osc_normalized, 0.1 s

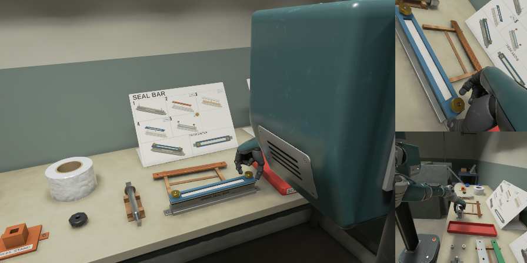R 467 -81 68, -1 1 -100, 82 57 0, 28, tips 15 17 125, 15 76 126, 6 44 74, -10 40 66, -21 39 60. Camera -214 289 526, 89 -27 -37, -31 -95 -5

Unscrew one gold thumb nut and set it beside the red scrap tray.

[0.000, 0.000, 0.000, 0.000, 0.000, 0.000, 0.44, -0.001, 0.011, -0.001, 0.000, -0.012, 0.000, 0.000, 0.000, 0.000, 0.000, 0.000, 0.000, 0.000, 0.000, 0.000]
